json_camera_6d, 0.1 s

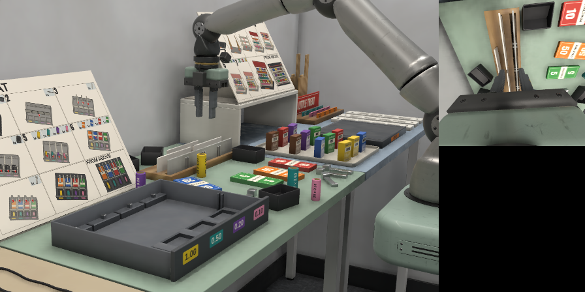R -37 -89 1613, -2 98 22, 86 13 -49, 30. Base. Camera 415, 2 -97 -22
{"arm": {"position": [-0.037, -0.089, 1.613], "rotation": [0.503, -0.179, 0.846, 0.864, 0.131, -0.486], "gripper": 0.030}, "base": [0.000, 0.000, 0.000]}

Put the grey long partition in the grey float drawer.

{"arm": {"position": [-0.041, -0.049, 1.600], "rotation": [0.503, -0.179, 0.845, 0.864, 0.132, -0.486], "gripper": 0.030}, "base": [0.000, 0.000, 0.000]}
